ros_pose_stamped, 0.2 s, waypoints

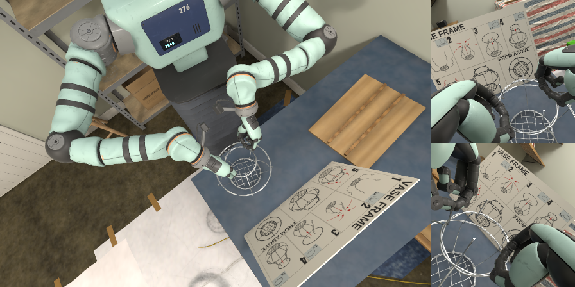R 476 -49 985, -2 19 -98, 91 42 6, 0, tips 17 34 90, 16 42 91, 5 37 61. L 431 27 1012, 3 -47 -88, -92 -36 16, 0, tips 14 -34 90, 16 -43 92, 5 -36 57. Base. Camera 663 -32 1652, -40 -3 -92, 40 89 -20
right_pose: {position: {x: 0.4764, y: -0.0495, z: 0.9846}, orientation: {x: -0.533, y: -0.841, z: -0.074, w: 0.058}}
right_gripper: {position: 0.0000}
right_thumb: {thumb_x: 0.0166, thumb_y: 0.0339, thumb_z: 0.0900}
right_index: {index_x: 0.0163, index_y: 0.0419, index_z: 0.0907}
right_middle: {middle_x: 0.0055, middle_y: 0.0365, middle_z: 0.0610}
left_pose: {position: {x: 0.4314, y: 0.0266, z: 1.0123}, orientation: {x: 0.812, y: -0.532, z: 0.144, w: 0.193}}
left_gripper: {position: 0.0000}
left_thumb: {thumb_x: 0.0140, thumb_y: -0.0345, thumb_z: 0.0897}
left_index: {index_x: 0.0165, index_y: -0.0435, index_z: 0.0917}
left_middle: {middle_x: 0.0052, middle_y: -0.0365, middle_z: 0.0573}
base: {forward: 0.0000, left: 0.0000, turn_left: 0.000}

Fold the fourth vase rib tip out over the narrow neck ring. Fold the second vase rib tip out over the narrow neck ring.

right_pose: {position: {x: 0.4788, y: -0.0531, z: 0.9828}, orientation: {x: -0.534, y: -0.840, z: -0.073, w: 0.056}}
right_thumb: {thumb_x: 0.0175, thumb_y: 0.0530, thumb_z: 0.0770}
right_index: {index_x: 0.0205, index_y: 0.0243, index_z: 0.0769}
right_middle: {middle_x: 0.0055, middle_y: 0.0365, middle_z: 0.0582}
left_pose: {position: {x: 0.4237, y: 0.0369, z: 1.0078}, orientation: {x: 0.813, y: -0.531, z: 0.142, w: 0.193}}
left_thumb: {thumb_x: 0.0181, thumb_y: -0.0541, thumb_z: 0.0762}
left_index: {index_x: 0.0204, index_y: -0.0242, index_z: 0.0755}
left_middle: {middle_x: 0.0052, middle_y: -0.0365, middle_z: 0.0558}
base: {forward: 0.0000, left: -0.0001, turn_left: 0.000}
